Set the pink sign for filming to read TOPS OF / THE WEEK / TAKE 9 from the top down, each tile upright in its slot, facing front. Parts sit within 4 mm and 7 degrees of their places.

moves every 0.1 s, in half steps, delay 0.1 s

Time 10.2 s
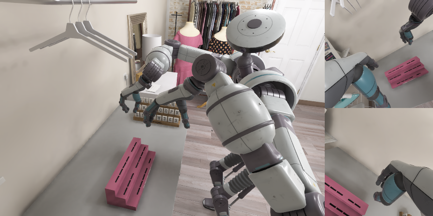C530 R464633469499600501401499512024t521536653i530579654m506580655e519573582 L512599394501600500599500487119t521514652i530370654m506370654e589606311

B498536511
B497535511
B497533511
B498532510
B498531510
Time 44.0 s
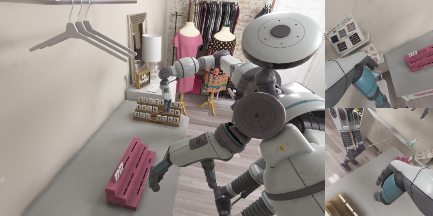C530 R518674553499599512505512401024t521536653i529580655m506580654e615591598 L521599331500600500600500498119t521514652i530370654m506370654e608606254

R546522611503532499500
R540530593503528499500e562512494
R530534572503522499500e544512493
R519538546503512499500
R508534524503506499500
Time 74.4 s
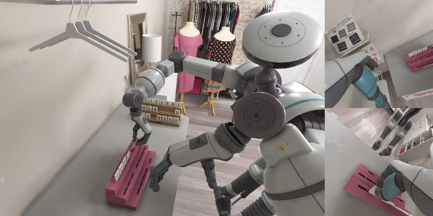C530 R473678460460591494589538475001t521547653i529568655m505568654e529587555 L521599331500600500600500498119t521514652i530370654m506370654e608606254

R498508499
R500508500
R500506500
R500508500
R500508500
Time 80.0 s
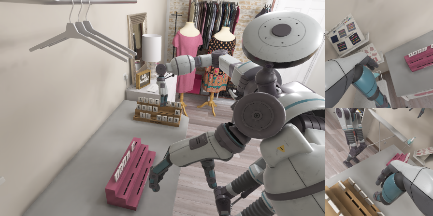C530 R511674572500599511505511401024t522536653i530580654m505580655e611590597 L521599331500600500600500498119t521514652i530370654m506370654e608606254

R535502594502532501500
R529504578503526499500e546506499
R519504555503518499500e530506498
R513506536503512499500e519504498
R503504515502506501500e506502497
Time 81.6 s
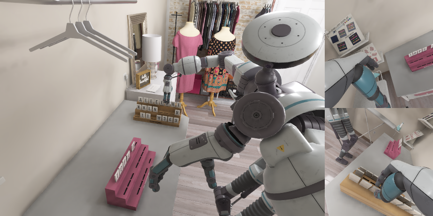C530 R520682595503599512480513403010t522543653i530573655m505573655e624591598 L521599331500600500600500498119t521514652i530370654m506370654e608606254

Rt500505500i500495500m500494500
R500502500t499500500i500495500m500499500
Rt500503499i500498499m500498499
Rt501509497i499496498m501497498
Rt501515495i499494497m501495498
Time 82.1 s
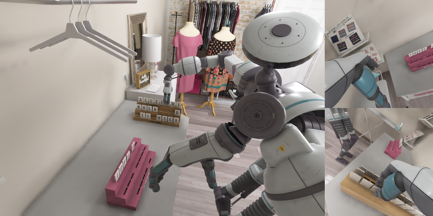C530 R520683595503599513480513403003t522545654i530569654m506569655e624591598 L521599331500600500600500498119t521514652i530370654m506370654e608606254

Rt501516495i500492497
Ri500492497m500494497
hold
R500498500
R500494500
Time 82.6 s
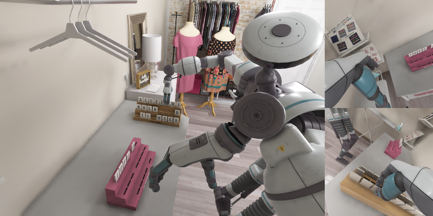C530 R520683595503599513480513403001t522547653i530569654m506569655e624591598 L521599331500600500600500498119t521514652i530370654m506370654e608606254

R500488500
R500482500
R499476497
R498468495
R497462489501498498500
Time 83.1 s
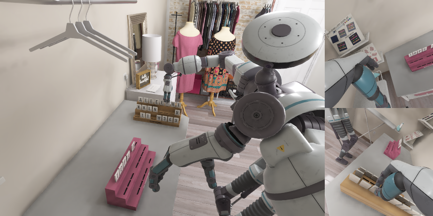C530 R520678595503599513480513403001t522547653i530569654m506568655e625591598 L521599331500600500600500498119t521514652i530370654m506370654e608606254

R489462465503488499500
R477468436504476502500
R467478407507468504500
R459486387507462504500
R457492374507456504500
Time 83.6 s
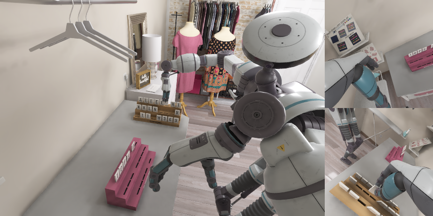C530 R515671580499599517497517401001t522547653i530569654m506568655e622590598 L521599331501600500600499498119t521514652i530370654m506370654e608606254

R453494368506452505500
R454496366505452507500e412492493
R454498366505452507500e407490488
R453498368505452507500e401488483
R453502368503452508500e393488476
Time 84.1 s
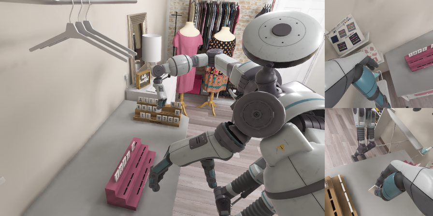C530 R502669546485597520536524410001t522547653i530569654m506568655e601588596 L521599331501600500600499498119t521514652i530370654m506370654e608606254

R453500368503452508500e389488470
R453502368502452510500e389490463
R453498368502454510500e390490457
R453500368500454509500e389490449
R455506369500452509500e388496442
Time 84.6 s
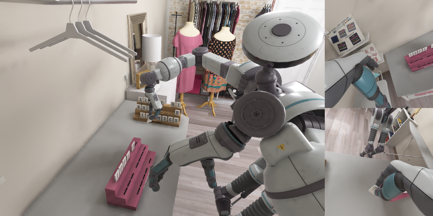C530 R490669512471595513568530433001t522547653i530569654m506568655e572585588 L521599331501600500600499498119t521514652i530370654m506370654e608605254

R454506371499452511500e392498435
R456506376497454510500e400500433
R459508387495458509500e412502434
R465516406496466507500e428508443
R473522425497472505500e442510450
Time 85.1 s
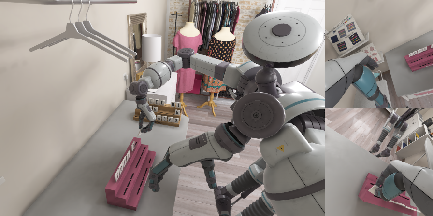C530 R477672478461592497587535467001t522547653i530569654m506568655e541585568 L521599331501600500600499498119t521514652i530370654m506370654e608606254

R484528456498484504500
R491530482498492504500
R499522497
hold
R502500501
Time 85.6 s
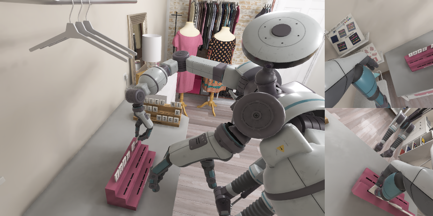C530 R475678472460591492589537474001t522547653i530569654m506568655e536588563 L521599331500600500600500498119t521514652i530370654m506370654e608606254

hold
R500502500502500501500
R498504499503498504500
R499508497506496505500
R502510496504496505500
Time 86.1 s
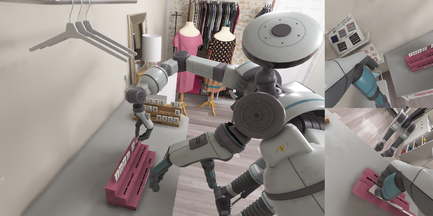C530 R475678471458591493589539475001t522547653i530569654m506568655e536588563 L521599331500600500600500498119t521514652i530370654m506370654e608606254

R502508496
R500508500
R500508500
R500508500
R500508500
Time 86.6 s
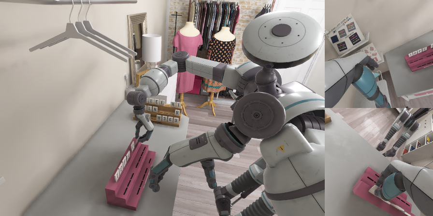C530 R475681471457590494589540477001t522547653i530569654m506569655e536589563 L521599331500600500600500498119t521514652i530370654m506370654e608606254

R500508500
R502500501
hold
hold
hold
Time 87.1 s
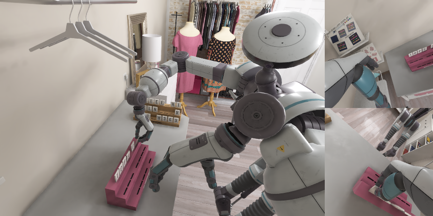C530 R475681471457590494589540477001t521547653i530568654m506569655e536589563 L521599331501600500600499498119t521514652i530370654m506370654e608606254

hold
hold
R498500504498498490500
R495498504496496478500
R493498505493494474500
R492500507495496475500
